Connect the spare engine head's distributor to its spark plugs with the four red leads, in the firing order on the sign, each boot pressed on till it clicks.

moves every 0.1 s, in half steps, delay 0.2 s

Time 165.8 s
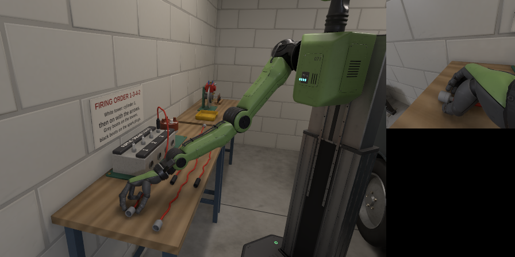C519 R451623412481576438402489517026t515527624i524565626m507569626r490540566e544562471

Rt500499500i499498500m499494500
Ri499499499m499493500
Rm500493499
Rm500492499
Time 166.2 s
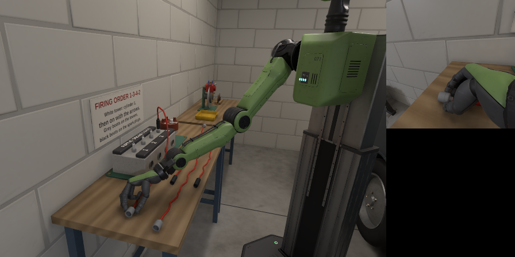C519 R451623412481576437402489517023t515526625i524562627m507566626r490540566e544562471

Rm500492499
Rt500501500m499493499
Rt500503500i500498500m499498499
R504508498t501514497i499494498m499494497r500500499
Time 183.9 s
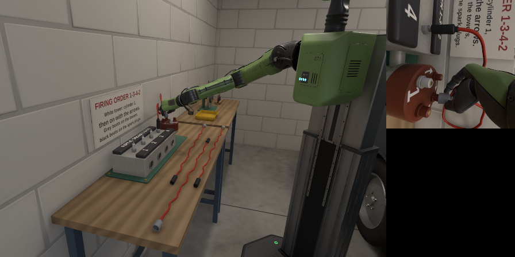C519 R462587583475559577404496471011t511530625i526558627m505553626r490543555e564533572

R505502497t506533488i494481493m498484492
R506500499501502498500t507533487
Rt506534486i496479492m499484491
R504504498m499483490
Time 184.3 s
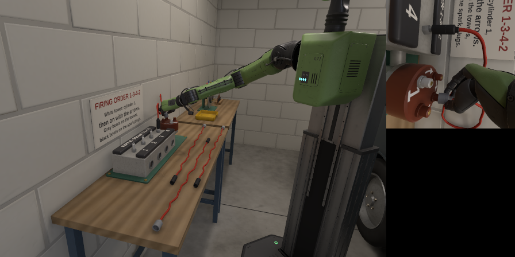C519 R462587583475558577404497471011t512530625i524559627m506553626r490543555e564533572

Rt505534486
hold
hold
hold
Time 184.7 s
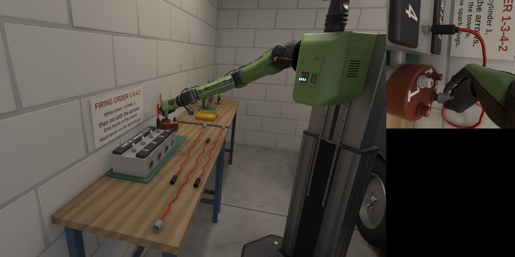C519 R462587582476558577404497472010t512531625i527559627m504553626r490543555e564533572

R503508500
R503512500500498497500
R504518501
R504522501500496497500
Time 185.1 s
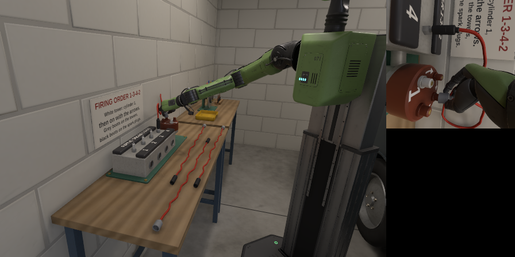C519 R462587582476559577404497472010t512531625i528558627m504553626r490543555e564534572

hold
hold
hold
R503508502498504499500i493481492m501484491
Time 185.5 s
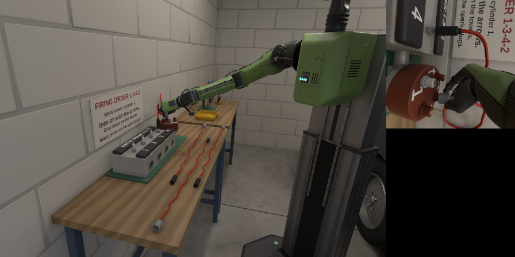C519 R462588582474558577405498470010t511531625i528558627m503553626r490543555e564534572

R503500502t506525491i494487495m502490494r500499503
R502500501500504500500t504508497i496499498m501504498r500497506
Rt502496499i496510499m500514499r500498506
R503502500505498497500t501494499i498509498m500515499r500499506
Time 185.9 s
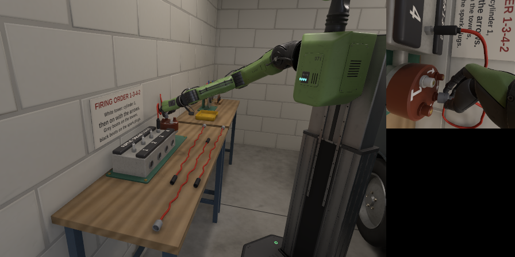C519 R462587582475558577404498471010t513531625i528559627m506553626r490543556e564533572

R503500502509494495500t502493500i499507498m501513499r500500506
R500500503507494495500t501496500i499503499m500505500
Rt500499500
hold
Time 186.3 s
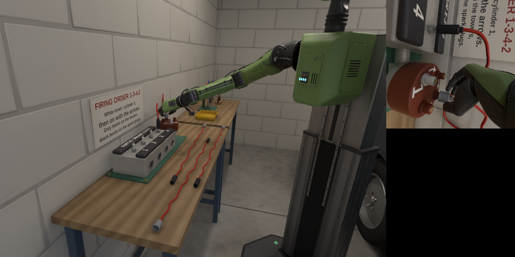C519 R463588583475556579405501470029t515525624i524569625m506569625r490541565e564534572

R501498498500500500500i500499500m500499500
hold
hold
hold
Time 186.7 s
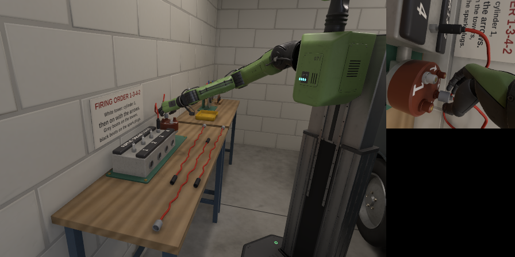C519 R463588583475556579405502469029t515525624i523569625m506569625r490541566e564533572

hold
R502500501
hold
hold
hold
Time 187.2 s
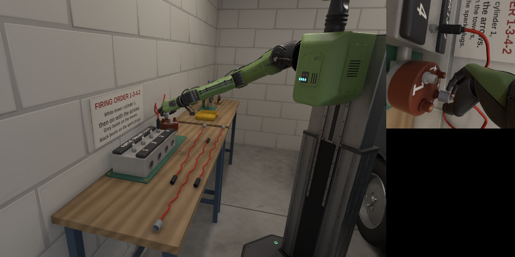C519 R463588583475556579405502469029t515525624i523568625m506569625r490541566e564533572

Rt500504500i500497500m500496500
hold
Rt500504500i500497500m500496500
Rt500504500i500497500m500496500
Rt500504500i500497500m500496500
Rt500504500i500496500m500496500
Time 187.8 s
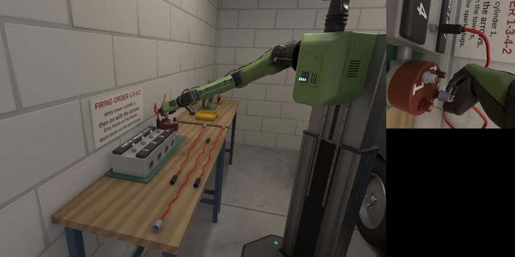C519 R463588583475556579405502469021t515529624i523565625m506565625r490541566e564533572

Rt500499500i500501500m500496500
Rm500496500
Rm500496500
Ri500501500m500496500
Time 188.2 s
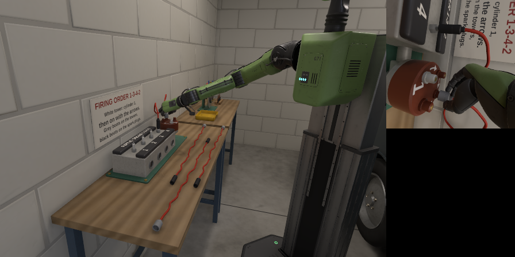C519 R463588583475556579405502469018t515529625i524565625m506560625r490541566e564533572

Rt500507499i500498500m500498499r500500499
Rt501514496i499494498m500496497r500500497
Rt501515496i499493498m500495497
Rt501515495i499494498m500494497r500500497
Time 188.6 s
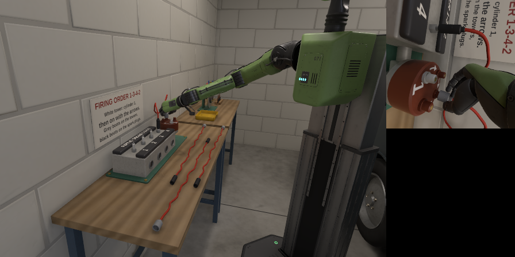C519 R463588583475556579405502469018t515529625i524566625m506558626r490541566e564533572

Rt502517495i499492498m500493497r500500497
Rt502519494i499491498m500492497
Rr500500497
Rt503522492i499489497m499490495r500500497
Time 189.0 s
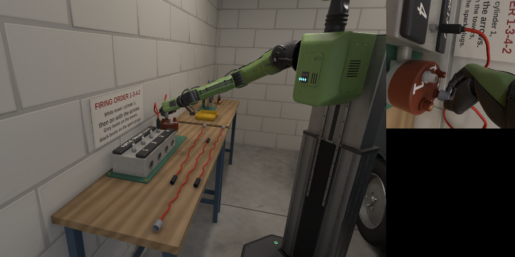C519 R463588583475556579405502469014t515532624i523564625m506557625r490541562e564533572

Rt503525490i498488496m499489494
Rt503523492m499490495r500501497
Rt503521493i498490497m499491496
Rt503523491i499488496m499490495r500501498
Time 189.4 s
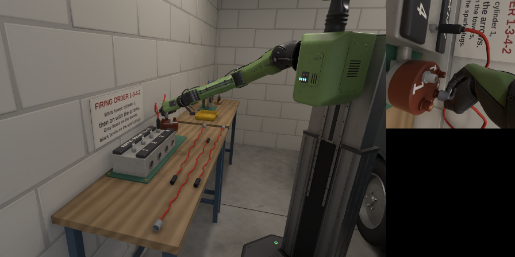C519 R463588583475556579405502469012t514533624i524564625m506556625r490541559e564533572

Rt503521493i499489497m499491496r500501499
Rt503520493i499490497r500501499
Rt504523492i498489497m500490495r500501499
Rt504525490i498487496m500488494
R500504500t504523492i498488497m500490495
R500510500498498499500t504525490i498487496m499488494
R500516500t504528488i498485495m499487493
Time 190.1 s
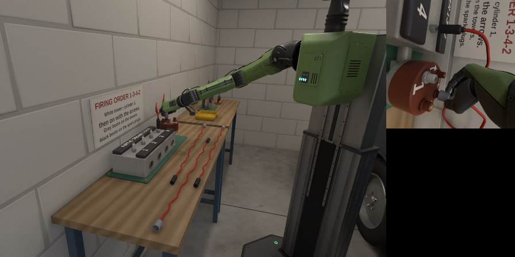C519 R463587583475556579405502469012t514533624i524563625m506556625r490543556e564533572

R500522503500498497500
R500528503498498496500t504526490i498487495m499488494
R502532504498498496500t504520494i498490497m499491496r500500501
R502538504497498495500t504514496i498493498m500494498r500499502
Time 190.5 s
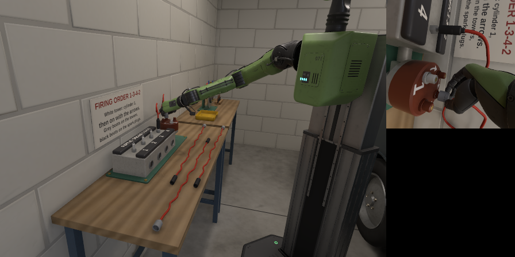C519 R463588583474555579406502467011t513533624i524562625m506556625r490543556e564534572

R503542505497496495500t504509498i499496499m501496499r500499503
R501540506495496496500t503509498i499497499m501498499r500499504
R498534503497496498500
R495534503497496498500
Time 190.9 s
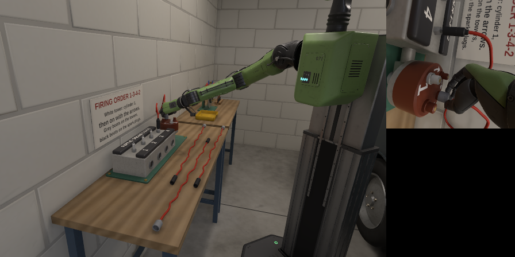C519 R463589582473556578406503465012t513531625i524562625m505554624r490542557e565535571

R494534508t502513497i500496499m501498500r500499502
R497532510497500498500
R504532514495506496500t503516496i500496499m501498500
R509532515495508496500t503518495r500500499
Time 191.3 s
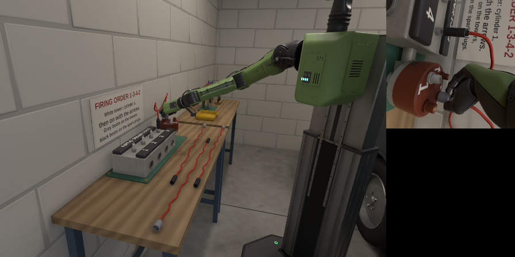C519 R463590582471556578407503463013t513528625i523561625m505553623r490542561e565536571

R514532511497508495500
R512534507t503519494i499494498m500496499
R508534503495500496500t503515496i499494498m501495499r500501499
R505534504495498496500t502509498i499496499m501497500
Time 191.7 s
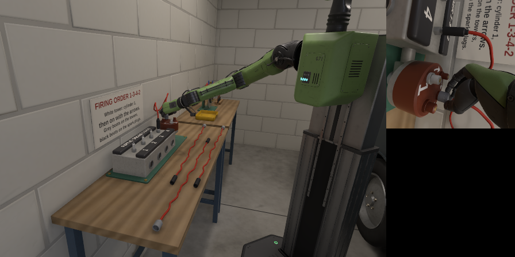C519 R463589583473556579406503466013t513531624i524562625m505555623r490541561e565535572

R501534506t503509498r500500501
R499534507498500496500
hold
Rt503512497
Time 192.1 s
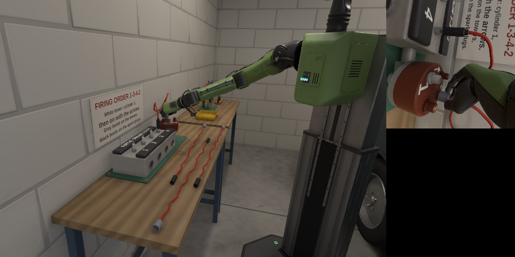C519 R463589582472556578406503465013t513530625i524562625m505554623r490541560e565535571

R502532507495500496500t503513497i499496499m501498500
Rt503515496i499495499m501497500
hold
Rt503517495i499494498m501496499r500500499
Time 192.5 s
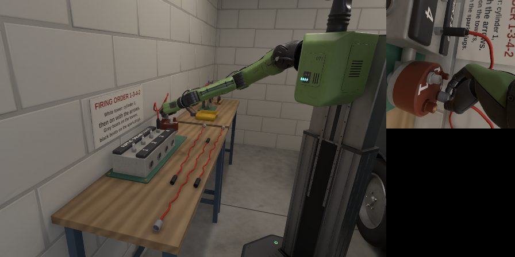C519 R463589582472556578407503464013t513530625i523562625m505554623r490541561e565535572

R502520507497504498500
R501500506498508499500t503514497i499496499m501497500
R499494504500508500500t502510497i500497499m500498500
R499494504
Rt503509498r500500501
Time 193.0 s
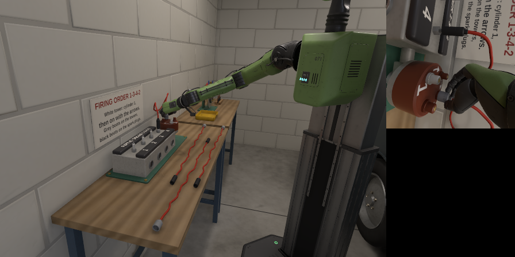C519 R463589583474556579406502467012t513532625i524562625m506555624r490541560e564534572

Rr500500502
Rt502508498m500497499
Rt502506498i499497499m500499499
Rt502499500i499502500m501506500r500499502
Rt502491500i499507500m500513500r500499503
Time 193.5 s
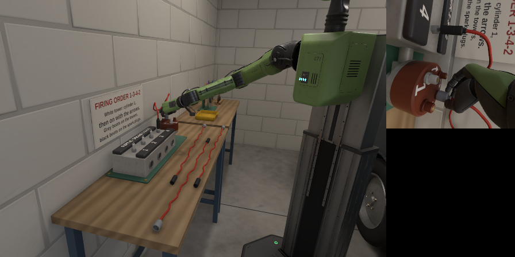C519 R463588583475556579405502468010t513534624i524563625m506555625r490541562e564534572

Rt501489500i500507500m500514500r500499504
Rt501489500i500506500
Rt500495500r500500501
Ri500501500
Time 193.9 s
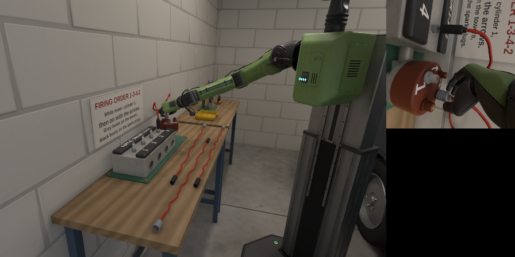C519 R463588583475556579405502468031t515524624i524570625m506569625r490540566e564534572

hold
R503492492
R509482479502502501500
R516466464504504501500
R522452456506506502500
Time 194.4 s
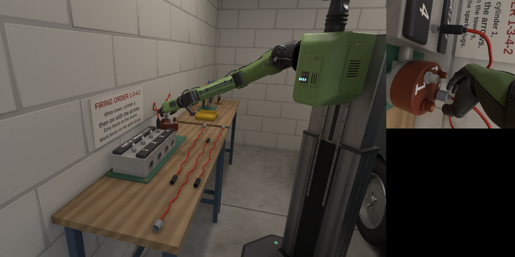C519 R463588583475556579405502468034t515522624i524571625m506571625r490540566e564533572

R524440453509510505500
R526432451511512506500
R526424451509516507500
R525416456507518511500
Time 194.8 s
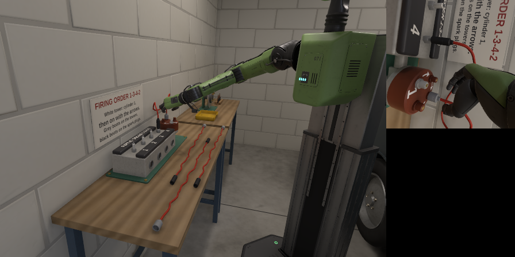C519 R467579575477552582404502472034t515522624i524571625m506571625r490540566e563526574

R521410460504518514500
R517402462499518517500
R512414456491514521500
R508438445483506522500
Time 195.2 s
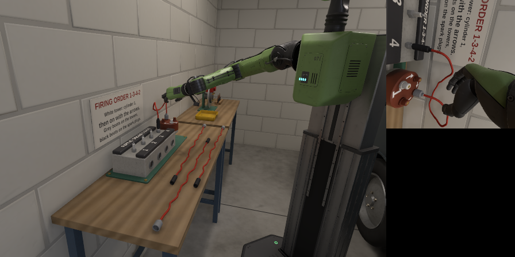C519 R473559565484546587401494485034t515522624i524571625m506571625r490540566e559523574

R508476435476494517500
R507514429474484510500
R510546429473478505500
R512562430474474500500
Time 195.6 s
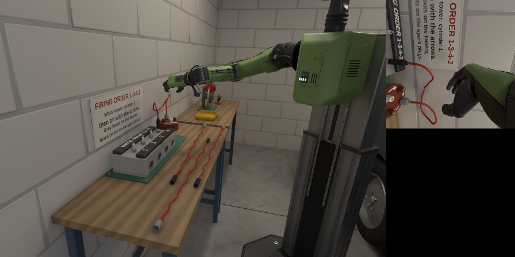C519 R475550552479555580403479488034t515522624i524571625m506571625r490540566e558527572

R519568431474474497500
R527572430474474495500
R534572430472474493500
R540572433473476492500
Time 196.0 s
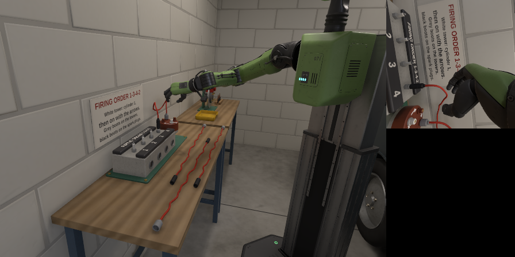C519 R477560539467567567406476477034t515522624i524571625m506571625r490540566e561531572

R548570436472478491500
R552568437471480488500
R557562441471480488500
R562558444471482488500
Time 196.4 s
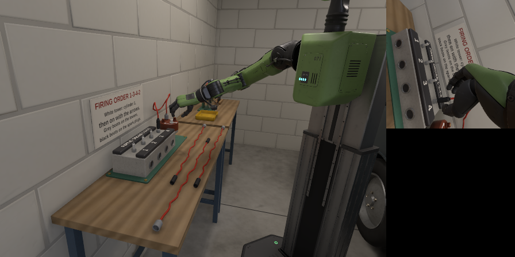C519 R486577523461581543410476465034t515522624i524571625m506571625r490540566e569537572

R561548451474484487500
R558542459477486487500
R548530469480490490500
R540524475485492490500
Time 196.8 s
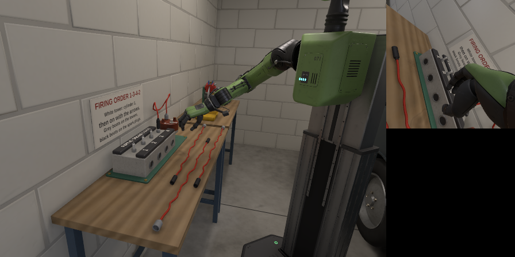C519 R496587512464590525412476459034t515522624i524571625m506571625r490540566e575539573

R526514483489496494500
hold
hold
hold
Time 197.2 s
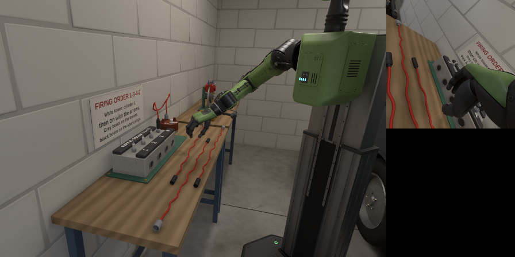C519 R505593506469594512413477457034t515522624i524571625m506571625r490540566e579539574

hold
hold
B502500503
B508500513
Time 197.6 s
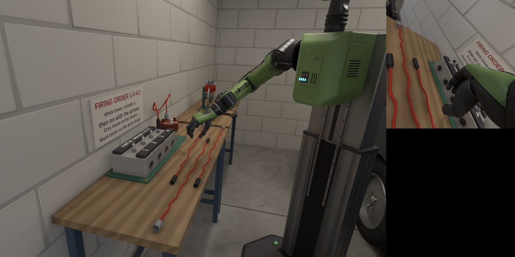C519 R505593506469594512413477457034t515522624i524571625m506571625r490540566e579539574

B516500526
B524501540
B532501552
R498502496 B538502561
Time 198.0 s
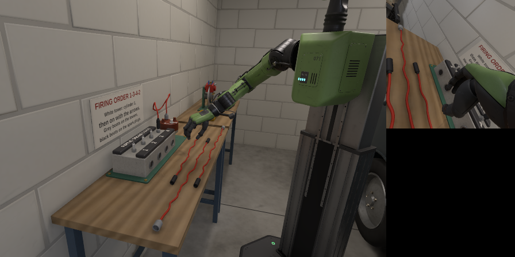C519 R498592496468594510416476451034t515522624i524571625m506571625r490540566e567539568

B543503569
R500500497500498500500 B547503575
B550504578
B550504579
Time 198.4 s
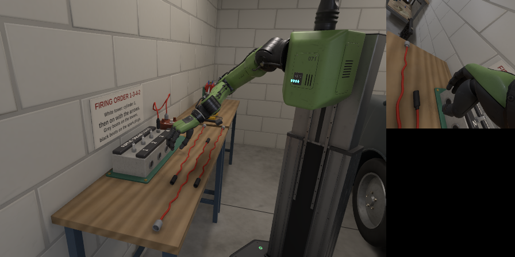C519 R482593467467594504425476438034t515522624i524571625m506571625r490540566e544540553

B549504579
B547503574
B544503570
B539503563
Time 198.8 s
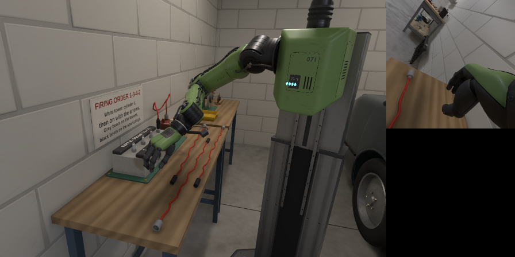C519 R468593417467594496444477421034t515522624i524571625m506571625r490540566e502539512

B534502554
B527502541
B519501529
B510501517
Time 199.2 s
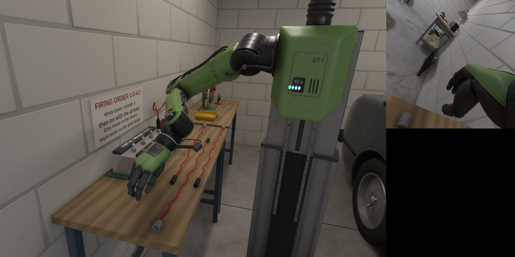C519 R466593385468594491457477412034t515522624i524571625m506571625r490540566e484539484

R502498504500502500500 B503501504
B500501494
B500501486
B500501477
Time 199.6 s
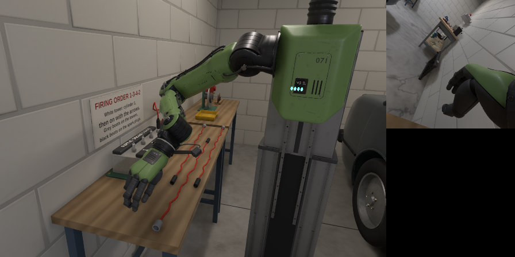C519 R466593380468594490459477412034t515522624i524571625m506571625r490540566e482539479

R498500499 B500501469
B500501460
R500500503 B500501453
B500501446
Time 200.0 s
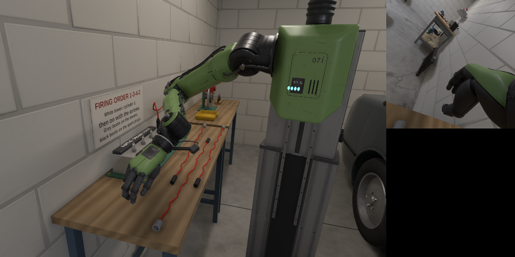C519 R462593390468594493451477416034t515522624i524571625m506571625r490540566e486539488

B500501439
B500501433
B500501428
B501501424
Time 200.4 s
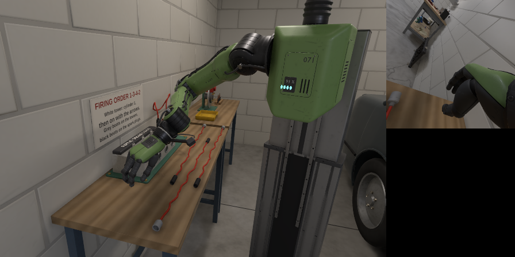C519 R458593412467594499438477425034t515522624i524571625m506571625r490540566e498539504

B501501420
R500500500 B501501416
B500501414
B500501413
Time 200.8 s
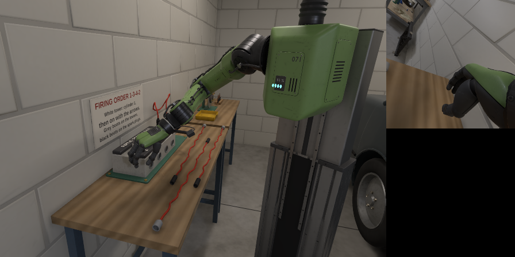C519 R457593438467594505424477439034t515522624i524571625m506571625r490540566e512539518

B501501413
R500498500 B501501413
B501501413
B501501415
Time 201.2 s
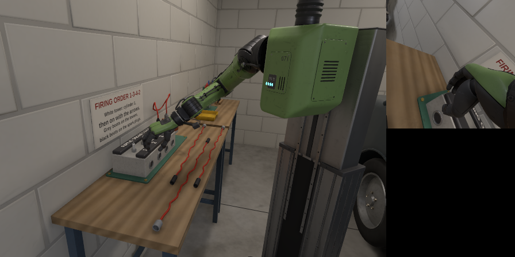C519 R464593470470594513411477460034t515522624i524571625m506571625r490540566e536538534

B501501419
B501501422
B501501427
B501501433
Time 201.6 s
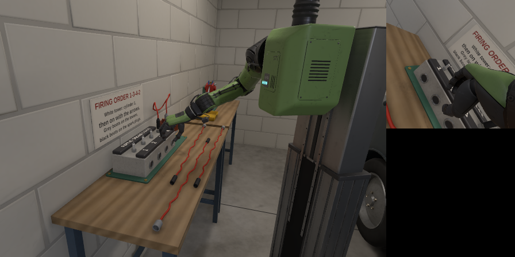C519 R480593501474594521404477485034t515522624i524571625m506571625r490540566e570538544

B501501438
B501501444
B501501451
R498500499 B501501459
